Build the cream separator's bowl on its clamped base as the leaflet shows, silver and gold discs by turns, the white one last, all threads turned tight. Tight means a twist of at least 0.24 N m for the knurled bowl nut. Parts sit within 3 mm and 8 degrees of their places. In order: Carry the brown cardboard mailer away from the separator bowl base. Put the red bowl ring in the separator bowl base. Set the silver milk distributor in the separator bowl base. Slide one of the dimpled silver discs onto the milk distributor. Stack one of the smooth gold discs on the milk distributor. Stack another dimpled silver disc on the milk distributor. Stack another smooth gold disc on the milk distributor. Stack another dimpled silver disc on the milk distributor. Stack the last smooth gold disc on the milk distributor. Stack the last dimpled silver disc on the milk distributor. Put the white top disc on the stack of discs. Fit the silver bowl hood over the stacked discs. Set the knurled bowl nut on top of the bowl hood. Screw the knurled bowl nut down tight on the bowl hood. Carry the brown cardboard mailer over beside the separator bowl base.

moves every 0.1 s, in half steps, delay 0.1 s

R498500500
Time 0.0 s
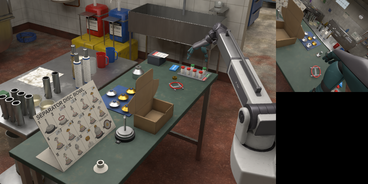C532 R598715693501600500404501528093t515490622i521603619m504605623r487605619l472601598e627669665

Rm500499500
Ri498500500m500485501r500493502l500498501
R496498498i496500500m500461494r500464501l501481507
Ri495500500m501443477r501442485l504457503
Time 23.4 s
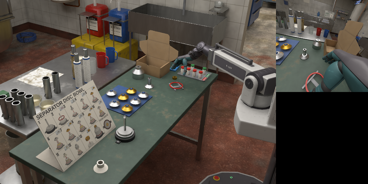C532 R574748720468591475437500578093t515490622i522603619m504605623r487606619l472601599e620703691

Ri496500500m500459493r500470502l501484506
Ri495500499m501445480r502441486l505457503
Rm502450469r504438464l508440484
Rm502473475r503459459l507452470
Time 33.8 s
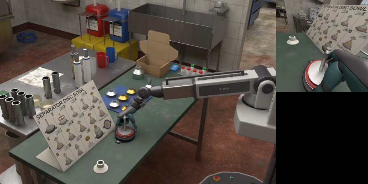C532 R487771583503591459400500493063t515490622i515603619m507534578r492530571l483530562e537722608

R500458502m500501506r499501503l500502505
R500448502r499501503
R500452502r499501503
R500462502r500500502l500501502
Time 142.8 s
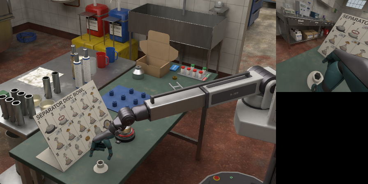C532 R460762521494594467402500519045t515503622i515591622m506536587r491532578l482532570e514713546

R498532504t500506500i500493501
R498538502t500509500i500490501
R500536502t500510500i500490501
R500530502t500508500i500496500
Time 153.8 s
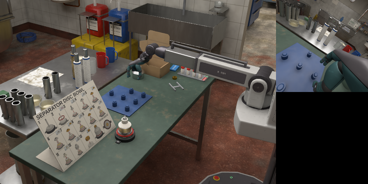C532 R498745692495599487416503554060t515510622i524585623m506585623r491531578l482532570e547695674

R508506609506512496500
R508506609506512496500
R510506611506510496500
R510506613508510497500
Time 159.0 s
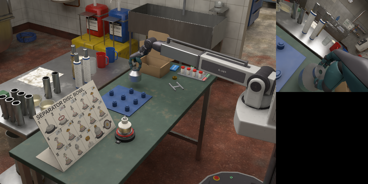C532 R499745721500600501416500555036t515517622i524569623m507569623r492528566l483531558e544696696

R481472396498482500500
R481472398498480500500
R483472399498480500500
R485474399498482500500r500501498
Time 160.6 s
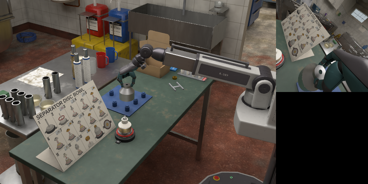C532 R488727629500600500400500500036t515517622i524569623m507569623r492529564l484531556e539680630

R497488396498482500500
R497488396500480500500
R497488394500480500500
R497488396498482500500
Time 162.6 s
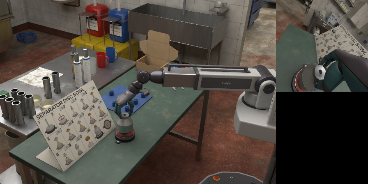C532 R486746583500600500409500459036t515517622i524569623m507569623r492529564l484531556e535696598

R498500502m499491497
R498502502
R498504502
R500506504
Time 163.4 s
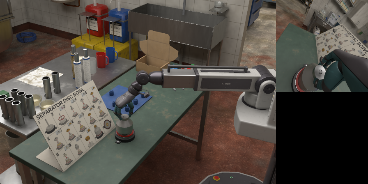C532 R486748582500600500409500459036t516517622i524569623m506568623r492529564l484531556e535698598

hold
hold
R498502502
R498508502
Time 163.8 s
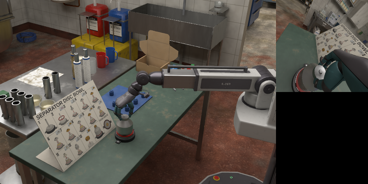C532 R486748583500600500409500459036t516517622i524569623m506568623r492529564l484531556e535698598

R500510504
R500510504
hold
hold
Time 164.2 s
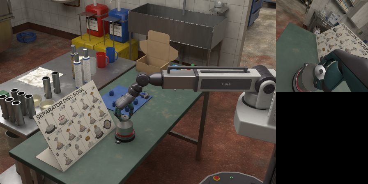C532 R486750583500600500409500460036t516517622i524569623m506568622r492529564l484531556e535700598

R498502504
R500498504
R500498506t499518496i498491499
hold
R500500506
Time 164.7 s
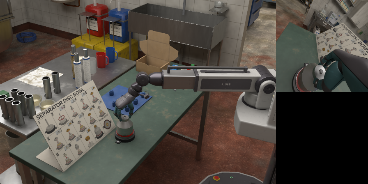C532 R486750583500600500409500459036t516517622i524569623m506568622r492529564l484531556e535699598

R499502508
R498504506
R498506504
R498506504
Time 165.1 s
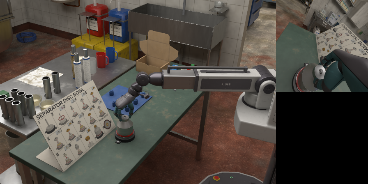C532 R486750583500600500409500459036t517517622i524569623m506568622r492529564l484531556e535699599

R498506504
hold
Rt498518496i498490498m501491497
hold
R498502504
R498498504
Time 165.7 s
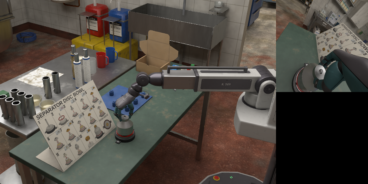C532 R486750583500600500409500460036t516517622i523569623m507568622r492529564l484531556e535700599

R496498506
R496500506
hold
R496502506
R496506506
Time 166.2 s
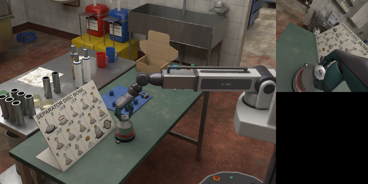C532 R486750583500600500409500459036t516517622i523569623m507568622r492529564l484531556e534699599

R498508504
Rt497519496i499491498m499493497
hold
hold
R498502506
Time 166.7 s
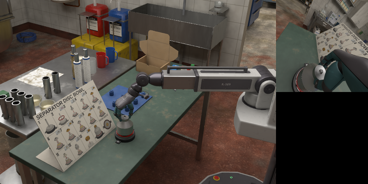C532 R486750583500600500409500460036t515516622i524568623m506568622r492529564l484531556e534700598

R496498506
hold
R496500506
R494500506
R494502506
R496506506
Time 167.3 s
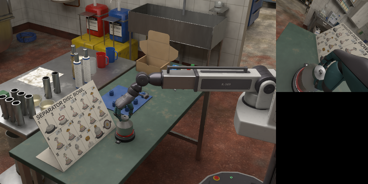C532 R486750583500600500409500459036t515516622i524568623m506567622r492529564l484531556e534699598

R498508506
hold
hold
R496502506
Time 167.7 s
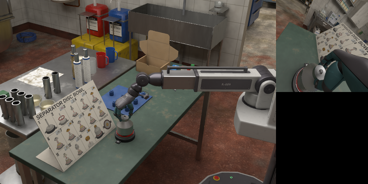C532 R486750583500600500409500460036t514516622i524568623m506567622r492529564l484531556e534700599

R496498506t500519496i499492499
R493498508
R493500508
hold
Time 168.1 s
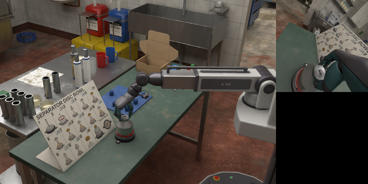C532 R485750583500600500409500459036t515516622i524568623m506567621r492529564l484531556e534700599

R496502504t500520495i498491498m500496499
R498506504
R498508504
hold
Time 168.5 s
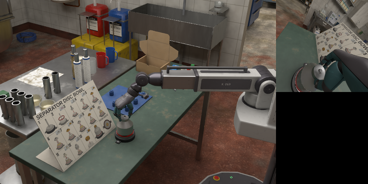C532 R485750583500600500409500460035t514516622i524569623m506566621r492529564l484531556e534700599

R498506502
Rt502519496
hold
hold
R498500502
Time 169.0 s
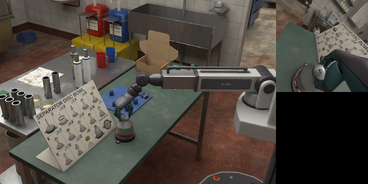C532 R485750583500600500409500460035t514517622i524569623m506566621r492529564l484531556e534700599

R498496502
R500496502
R502496502
R502496502
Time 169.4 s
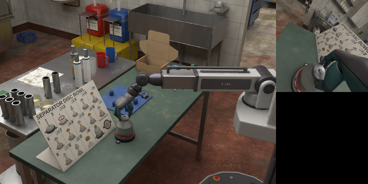C532 R485750583500600500409500459035t514517622i524569623m506566622r492529564l484531556e534700599

hold
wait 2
R502500502t503518496i498489498m500494498
hold
R500502502
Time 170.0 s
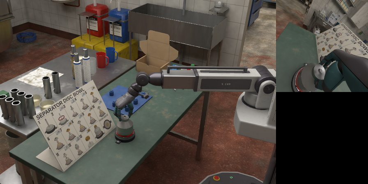C532 R486750583500600500409500459035t514518622i524570623m506567622r492529564l484531556e535699599

R500504502
R500506502
hold
hold
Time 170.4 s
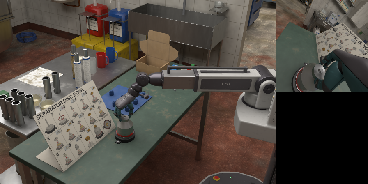C532 R486750583499600500409500459035t515518622i523570623m506567622r492529564l484531556e535700599

R500502504
R498500504
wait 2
R500498504
R502498504
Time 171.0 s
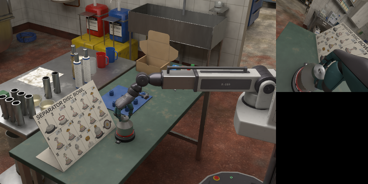C532 R486750583500600500409500459035t515518622i523570623m506567622r492529564l484531556e534700599

hold
R502498502
R502498502
R502498500
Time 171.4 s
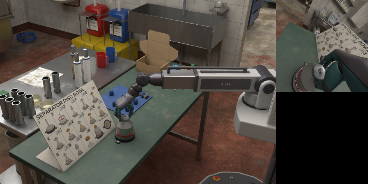C532 R486750583500600500409500459035t515518622i523570623m506567622r492529564l484531556e535700599

hold
R500498500
R500498498
hold
R498498500
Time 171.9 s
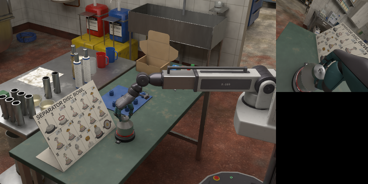C532 R486750583500600500409500459035t515518622i523570623m506567622r492529564l484531556e535700599

hold
R498498502t504519495m500495498
R498498504
R500498504
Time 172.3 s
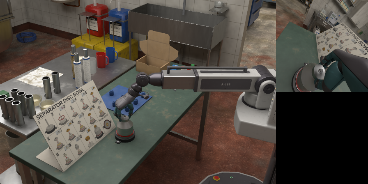C532 R486750583500600501409500459035t514517622i523570623m506567622r492529564l484531556e534700599

R502498502
hold
hold
R500500502
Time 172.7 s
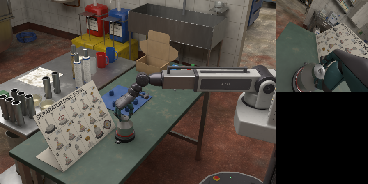C532 R486750583500600500409500459035t516518622i523570623m506567622r492529564l484531556e535700599

R500502504
R500502504
R500502502t501518496
hold
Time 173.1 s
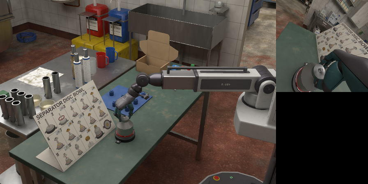C532 R486751583500600500409500459035t516518622i523570623m506567622r492529564l484531556e535700599

hold
R500502502t501514497i499491498m500496499
Rt500505500i500497500m500499500r500500499
Rt500499500i500501500m500501500r500500501
Rr499500500
Ri500501500m500501500r500500499
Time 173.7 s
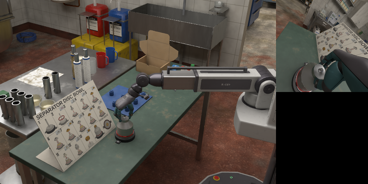C532 R486751583499600500409500460038t515516622i523572623m506568622r492529565l484531557e535701599

Rt500499500m500501500r500500499
Rt500497500i500503500m500503500
Rt500494499i500506499m500510500r500500503l500499503
Rt500497500i500507500m500509501r500499505l499500505
Rt500500501i500505500r499502509l499501510
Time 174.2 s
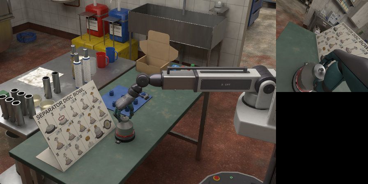C532 R486751583500600500409500459048t515512621i523576623m506575622r493529567l483531558e535701599

Rt500503501i500502500r499502507l499501507
Rt500504500m500501500l500500503
Rr500501503l500501502
Rr500501503l500501505
R502496504
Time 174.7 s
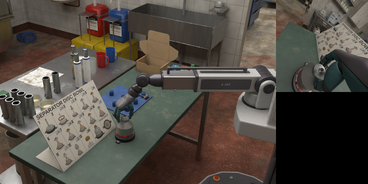C532 R486751583500600500409500459049t515515622i523579623m506579623r492531575l482532566e535701599

R507474515498504500500
R512456527498508500500
R519468541500518498500
R526490554500528498500
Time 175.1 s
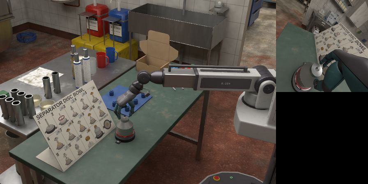C532 R487746586499600500407499462048t515515622i523580623m506579623r492532578l482532570e537697601

R535504573500534500500
R544512591500538500500
R547514598500538500500
R549514602502540500500
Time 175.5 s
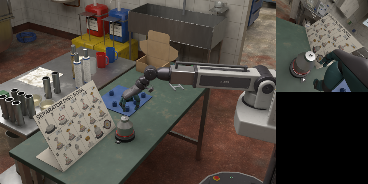C532 R495746601500600499401500486048t515515622i523580623m506579623r492532578l482532570e547697608

R549516600502538498500
R549516602500538498500
R549514600500540498500
R549514600502540498500
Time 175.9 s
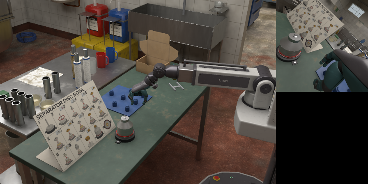C532 R506749622500600499401500515048t515515622i523580623m506579623r492532578l482532570e559699619

R547514600502538500500
R547516600502538500500
R549516600502538498500
R549514600502540498500
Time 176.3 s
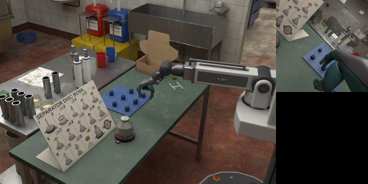C532 R517752643499600499410500543048t515515622i523580623m506579623r492532578l482532570e568702629

R547514600500540498500
R547516600500538498500
R549516602502540498500
R549516600502540498500
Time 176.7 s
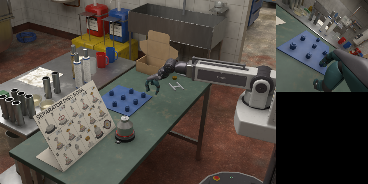C532 R528755665499600499426500567048t515515622i523580623m506579623r492532578l482532570e574704640

R547514600502538498500
R547514600502538498500
R547516600500540498500
R549516602500540498500
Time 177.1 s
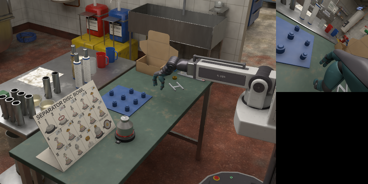C532 R539758686500600500449500586048t515515622i523580623m506579623r492532578l482532570e578706652

R549514600502538498500
R547514600502540498500
R549516602502540498500
R547516600500540500500
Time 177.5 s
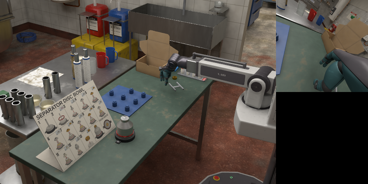C532 R549761704500600499472500596048t515515622i523580623m506579623r492532578l482532570e580709667

R547516600500540498500
R547514600502538498500
R547514600502538498500
R545514595500538498500
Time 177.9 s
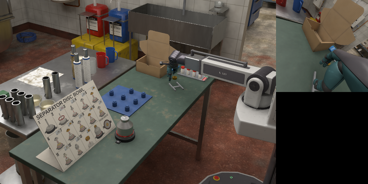C532 R562764728499600500506501600048t515515622i523580623m506579623r492532578l482532570e582711684

R542514587500534498500
R535512573500528498500
R522508552502520498500
R514506531502514500500
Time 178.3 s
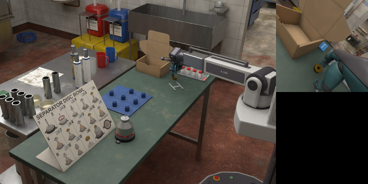C532 R570767745500600499528501596048t515515622i523580623m506579623r492532578l482532570e582714701

R505502514
hold
R498500502500500498500
hold
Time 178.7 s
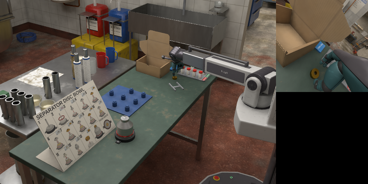C532 R573767751499600500536500593048t515515622i523580623m506579623r492532578l482532570e582714705

R500504500500498500500t500501500i500499500m500499500
R504512506500490500500t500503500
R505522510500484500500t500509499i500496500m500496500r500499497l501500499
R503532508500488500500t500499500i500501500m500500501r499500500l500500501
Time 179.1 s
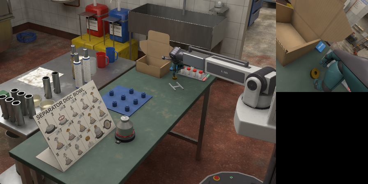C532 R574769751500600500533500594047t515516622i523579623m506578623r492532578l482532570e583716705

R500534504500494500500t500505499i500497499m500497499r500499499l501500500
R498532502t500497501i500501500m500502500r500500501l500500502
R500524500t500498500l500500501
R500514500t500496500
